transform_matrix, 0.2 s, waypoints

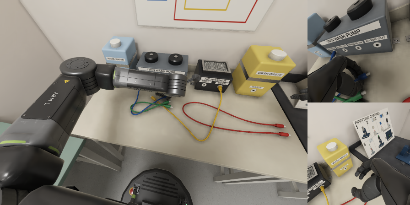R 439 -372 212, 49 42 -76, 52 -85 -13, 29, tips 15 25 124, 24 69 125, 6 69 125, -10 41 66, -22 39 60. L 524 38 13, 6 -6 -100, -82 -58 -1, 8, tips 15 -39 122, 23 -63 125, 6 -61 123, -10 -40 59, -21 -40 53. Base. Head 12 46. Camera 134 14 483, 58 14 -80, 20 -98 -3
right matrix: 0.702 0.516 0.491 0.439 0.330 -0.846 0.418 -0.372 0.631 -0.131 -0.764 0.212; gripper: 0.029; thumb: 0.015 0.025 0.124; index: 0.024 0.069 0.125; middle: 0.006 0.069 0.125; ring: -0.010 0.041 0.066; little: -0.022 0.039 0.060
left matrix: 0.576 -0.815 0.057 0.524 -0.813 -0.579 -0.061 0.038 0.083 -0.011 -0.996 0.013; gripper: 0.008; thumb: 0.015 -0.039 0.122; index: 0.023 -0.063 0.125; middle: 0.006 -0.061 0.123; ring: -0.010 -0.040 0.059; little: -0.021 -0.040 0.053
base: 0.000 0.000 0.000
head: 0.201 0.800

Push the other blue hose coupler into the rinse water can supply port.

right matrix: 0.701 0.516 0.492 0.439 0.330 -0.846 0.418 -0.371 0.632 -0.131 -0.764 0.212; gripper: 0.030; thumb: 0.015 0.024 0.124; index: 0.024 0.070 0.125; ring: -0.010 0.041 0.065; little: -0.022 0.039 0.058
left matrix: 0.571 -0.820 0.044 0.523 -0.817 -0.573 -0.066 0.038 0.080 0.002 -0.997 0.010; gripper: 0.000; thumb: 0.018 -0.058 0.114; index: 0.021 -0.048 0.121; middle: 0.006 -0.052 0.120; ring: -0.010 -0.041 0.058; little: -0.021 -0.041 0.051
base: 0.000 -0.001 0.000
head: 0.199 0.790
